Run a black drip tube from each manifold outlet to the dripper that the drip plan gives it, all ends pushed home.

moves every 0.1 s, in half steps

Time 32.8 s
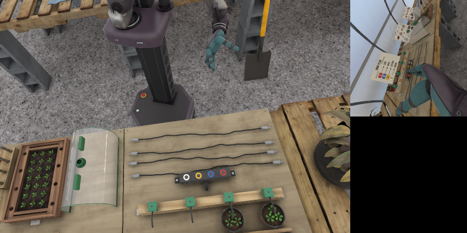C560 R529675414543502410415535460096t515488623i521606624m504606625r487607622l472604602e490590471

R497498500
Rm500498500
Ri498500500m500481499r500489501l500498501
Ri496500500m500456485r500458494l502476507
Ri495500500m502444462r502436467l506446496
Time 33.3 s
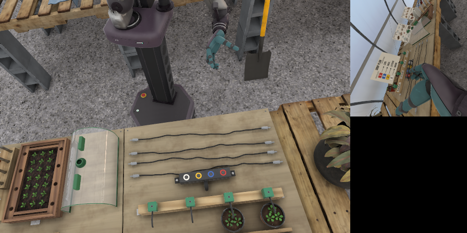C560 R529675414543502410415535460087t515488623i518605624m504574618r487579621l473590608e490590471

R498500501m502458456r503448447l507438468
Ri498500500m502481468r502475456l504461454
Rl502488462
Rm500499493
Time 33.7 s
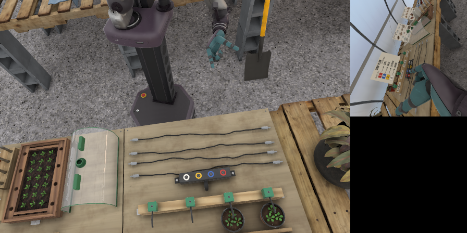C560 R529675414543502410415535460072t515488623i516605624m506544579r490539571l478538565e490590471

Rm500500495r500501495l501501494
Rl500500498 B502504500
B507515500
B514529500
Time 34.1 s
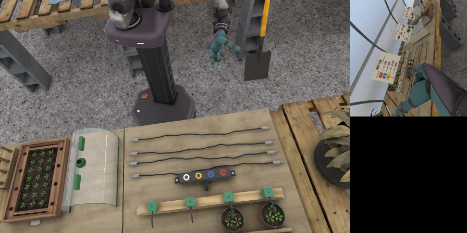C560 R531675412543502410415535460072t515488623i516605624m506544574r490540567l478539560e492590470

B520541500
R502502493 B524547500
B524548500
B522543500
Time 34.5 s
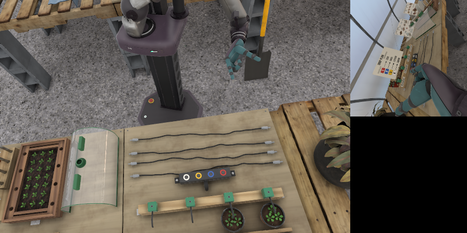C560 R549676396543502410415534460072t515488623i516605624m506544574r490540566l478539560e508590456

B516533500
B509519500
hold
hold
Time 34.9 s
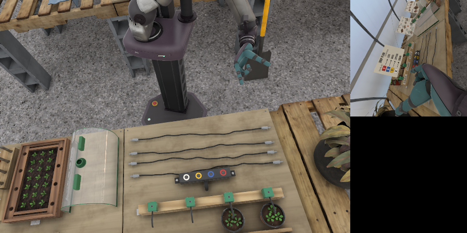C560 R554675390543502410415535460072t515488623i516605624m506544574r490540566l478539560e515590449

hold
hold
hold
hold
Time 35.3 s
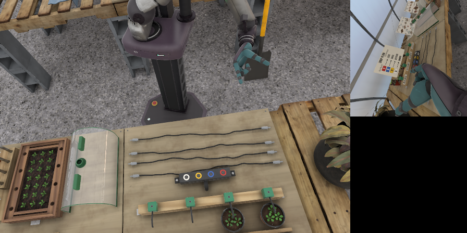C560 R554675391543502410415535460072t515488623i516605624m506544574r490540566l478539560e515590449

hold
hold
R487498493503506495500t500510501i499490501
R475500485507514489500t500512501i499489501
R459500474511524481500t500513501i500487501
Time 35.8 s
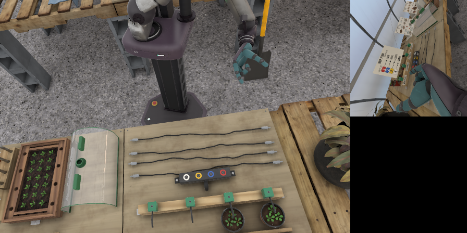C560 R553675390541502409415537463060t515496624i515597625m506544574r490540566l478539560e515589448

R445500467514530476500t500510497i500487490
R439498462516534472500t500511491i500487486
R434498460514538470500t501513483i501489484
R434498460513540469500t501510485i502490490
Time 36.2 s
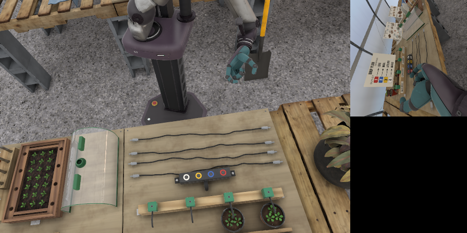C560 R545675386528504404416549478039t515509619i515581614m506544574r490540566l478539560e511586443

R436500459512540467500t501511490i502489496
R436500459512540467500t500510497i501490499
R436500459510540468500t501511499i501495500
R436500459509540467500t500502500i500496500
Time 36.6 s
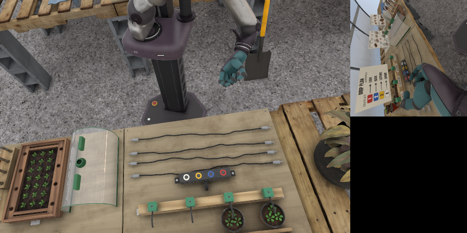C560 R534676379508508401423564499019t517522607i517569608m506544574r490540566l478539560e506582438

R439502459506540467500i500498500
R439502459504542466500t500498500
R440502461504542466500t500503500
R440502461502542468500t500501499i500498499
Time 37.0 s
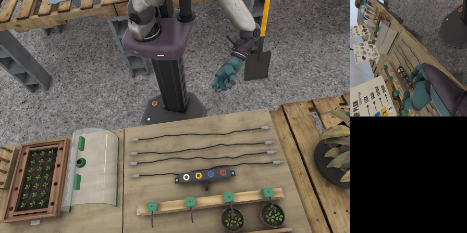C560 R523676372485512402439577519016t517524607i517567608m506543574r490540566l478539560e501580433

R440504461502542468500t500505498i501494498m500500498r500500498l501500498
R440504461499542467500t500502499i500498499m501500500r500500499l501500500
R442504460498542468500t501506498i501495498m500500498r500500498l500500498
R441504463496542467500t500500501i499503501m500500502r500500501l500500501
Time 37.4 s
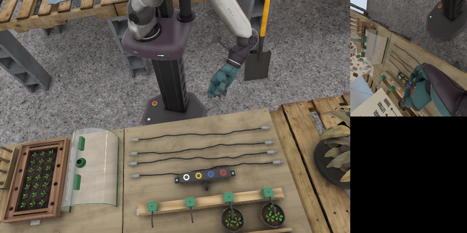C560 R513677366466516408459586530010t517528605i518563606m507543573r490540565l479539559e495577429

R441506463495542468500
R441506463495542468500m500500502
R443506461493542469500
R443506461493542469500
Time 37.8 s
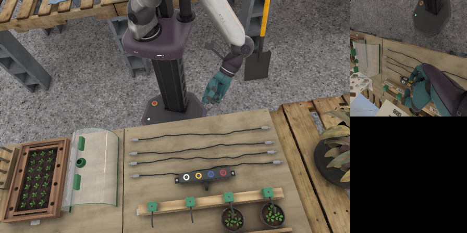C560 R503678360449521417482592534012t517528606i517566608m506543574r490540566l479539559e491576425

R443508461490542469500
R443508461490542469500
R443508464489542470500
R444508463489540470500
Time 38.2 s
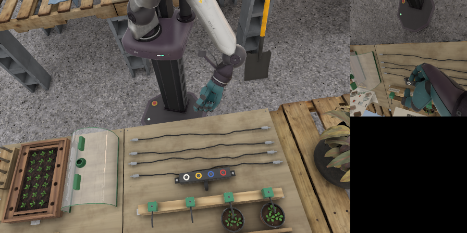C560 R494680354435527429505595531012t517527606i517566608m506543574r490540566l479539559e486575421

R443510464487540472500
R443510464486542470500
R443510464485542471500
R443512464485542471500
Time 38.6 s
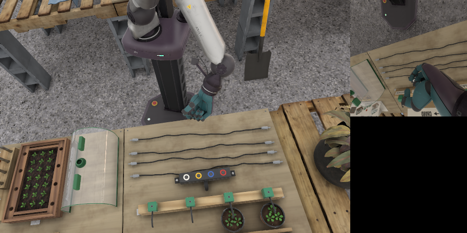C560 R485682349425533443526594521012t517527606i517566608m506543574r490540566l479539559e482575418

R441512463485542471500
R444514463483542473500
R444514463483542473500
R443514464481540474500
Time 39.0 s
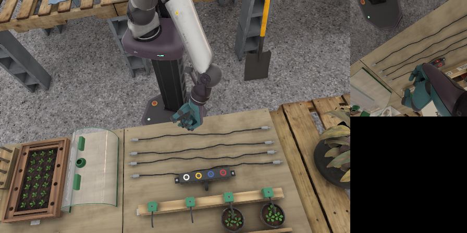C560 R476685344419540458542590505012t517527606i517566608m506543574r490540566l479539559e478575415

R443514464480540472500
R444516466480540472500
R442518467479542474500
R444518466479542474500
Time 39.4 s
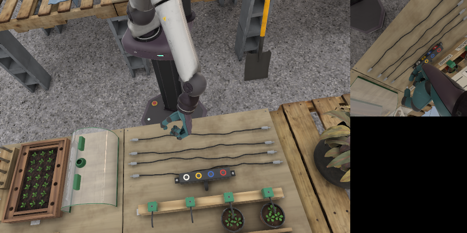C560 R467688338417548471554583485012t517527606i517566608m506543574r490540566l479539559e475575412

R444518466477540475500
R444520466477540475500
R442522467477540475500
R442524467475540476500
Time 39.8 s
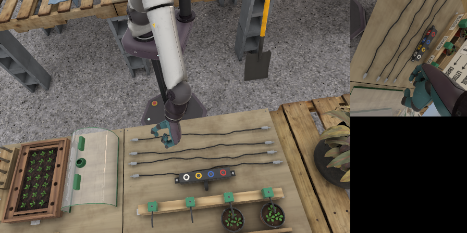C560 R460691334419555482558574465012t517527606i517566608m506543574r490540566l479539559e472577409

R442524467475540476500
R444526468474540477500
R445526470474538477500
R446528469474538477500
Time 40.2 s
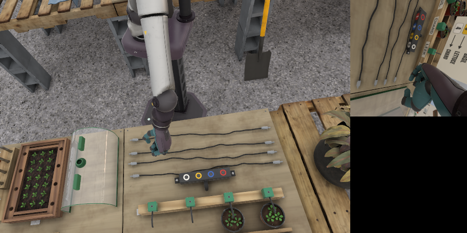C560 R451696328424565492556558441012t517527606i517566608m506543574r490540566l479539559e471579405

R446530469471538477500
R446532469471538477500
R448534470470538478500
R449536472470538478500
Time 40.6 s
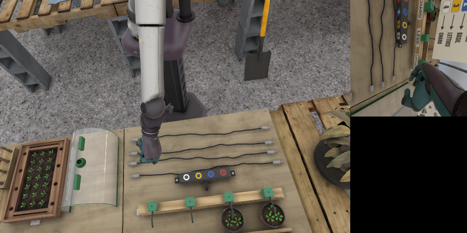C560 R443702323432573497548542423012t517527606i517566608m506543574r490540566l479539559e472583401

R450540473468536480500
R450544473468536480500
R449550472466536481500
R446562469466536481500
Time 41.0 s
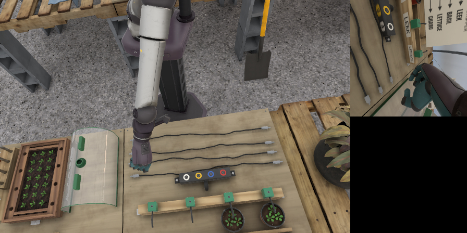C560 R435709319440580498534523409012t517527606i517566608m506543574r490540566l479539559e477591396

R448576468466534481500
R450592471469530484500
R459598474474524487500
R471590483
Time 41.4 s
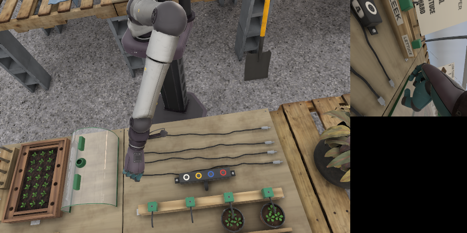C560 R428722313446584494519505402012t517527606i517566608m506543574r490540566l479539559e483608387

R482572491489508496500
R490546498
hold
hold
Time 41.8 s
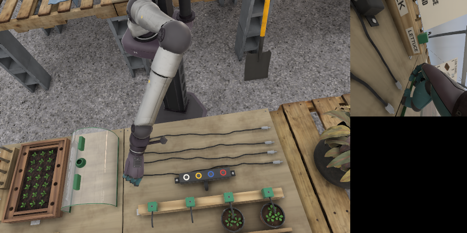C560 R426732312448585492515500401012t517527606i517566608m506543574r490540566l479539559e485618384

hold
hold
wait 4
R497498505
hold
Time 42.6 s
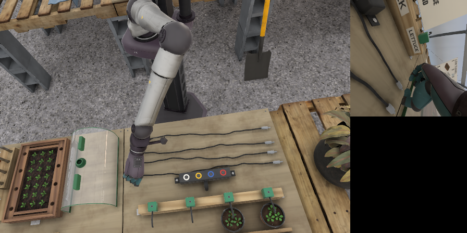C560 R426732312448585492516500401012t517527606i517566608m506543574r490540566l479539559e485619384

hold
hold
hold
R502508506499508498500
R506518508499514498500
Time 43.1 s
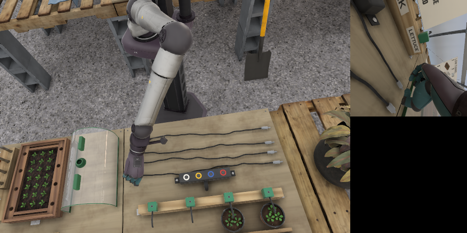C560 R426733312448585493514500401012t517527606i517566608m506543574r490540566l479539559e485619384

R509528508499516498500
R508534507499512498500t501505500i501495500
R504536505500508500500
R501536504i501495500
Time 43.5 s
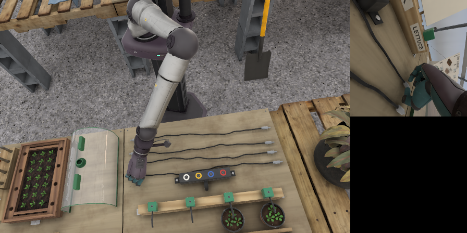C560 R427738313448585496507500400007t518531606i518562608m506543574r490540566l479539559e490625385

R500524503t500502500i500495500
Rt500501500i500495500
R498504501t500502500i501495500
Rt500503500i501495500
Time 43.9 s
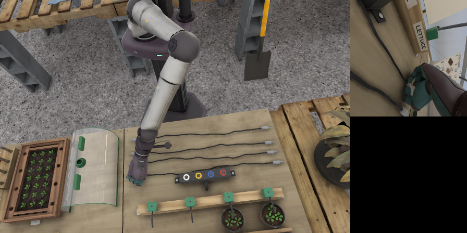C560 R427740313448585496507500400002t518533606i519558608m506543574r490540566l479539559e491628384

Rt500502500i500500501
R498504504500500500500t500501499i500499499m500500499r500500499
Rt500503498i500497498m500500497r500500497l500500498
Rt501505497i501495497l501500497
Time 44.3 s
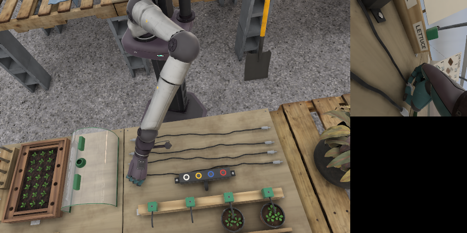C560 R427740313448585496507499400002t517534606i519557607m506543573r490540565l479539559e491629384

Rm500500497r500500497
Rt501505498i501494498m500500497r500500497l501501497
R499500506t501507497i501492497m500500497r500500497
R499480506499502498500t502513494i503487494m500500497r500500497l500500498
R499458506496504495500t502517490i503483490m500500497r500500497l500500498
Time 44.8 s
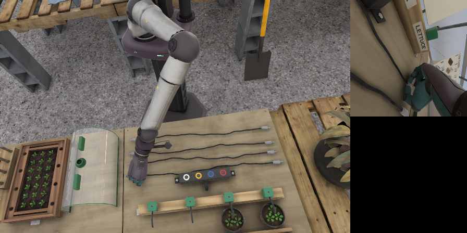C560 R427740313448585496506499400001t518534606i518557608m506543569r490540561l479540555e491628384

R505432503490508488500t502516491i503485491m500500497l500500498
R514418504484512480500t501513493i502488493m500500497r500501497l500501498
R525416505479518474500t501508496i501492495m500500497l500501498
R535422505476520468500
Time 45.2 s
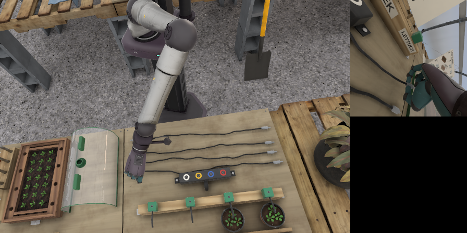C560 R429731313453588493502494400000t517535606i523556608m506543565r490540558l478540553e489617387

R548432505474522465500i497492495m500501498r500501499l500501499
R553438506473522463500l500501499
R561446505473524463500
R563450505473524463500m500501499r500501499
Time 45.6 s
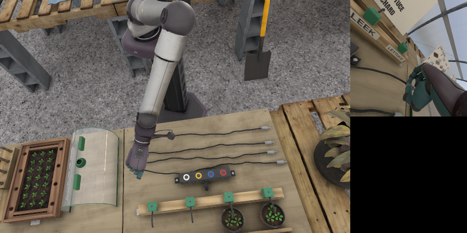C560 R438719313471594484486479403000t518535606i519556608m506544563r490541557l478542551e489606391

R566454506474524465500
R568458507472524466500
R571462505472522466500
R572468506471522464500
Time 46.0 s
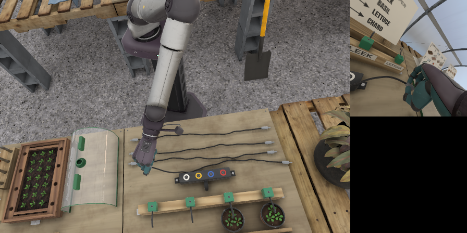C560 R448713313485595474471470409001t517535606i519556608m506545562r490542556l478542551e493602397

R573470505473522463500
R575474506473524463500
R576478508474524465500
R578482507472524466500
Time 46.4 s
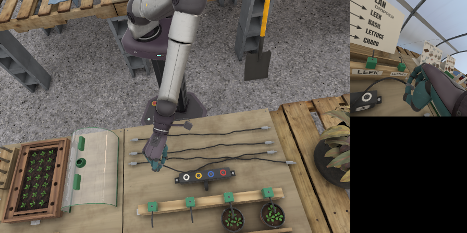C560 R462708313500591459452464420001t517535606i519556608m506545562r490542556l478542551e498600402

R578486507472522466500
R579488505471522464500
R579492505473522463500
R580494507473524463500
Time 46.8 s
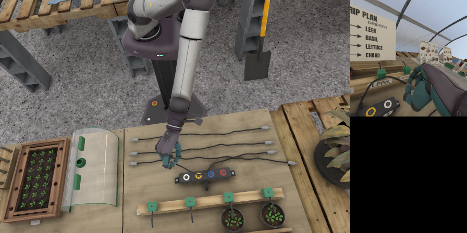C560 R475706313511583445436464433001t517535606i519556608m506545562r490542556l478542551e505602407

R580500507473524463500
R582504506471524464500
R582508506472522466500
R582510506472522466500
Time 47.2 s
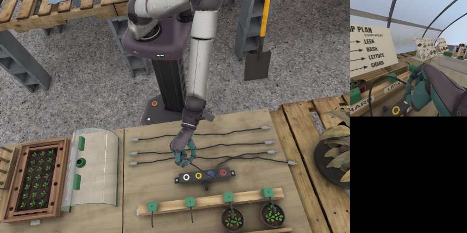C560 R488706313518570431421468447001t518535606i519556608m506545562r490542556l478542551e510607411

R582512506474522465500
R581516504473524463500e529548507
R579520503473524463500e529552507
R579526503473524463500
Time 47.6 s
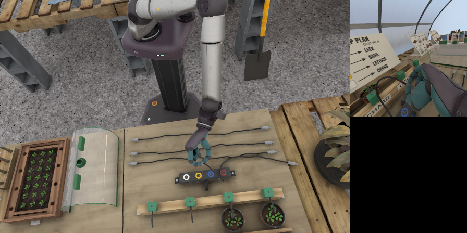C560 R501708312521556420410478461001t518535606i519556608m506545562r490542556l478542551e515613412

R578528501471522464500
R577534500472522466500
R572542496474520467500
R566548493478518469500
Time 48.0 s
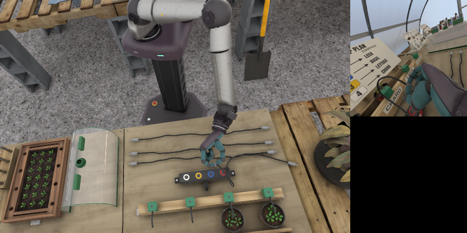C560 R512712312520541411404489474001t518535606i519556608m506545562r490542556l478542551e518624411

R551550490483514475500
R534544488487510484500
R517532492492506491500t502508497r499501500
hold
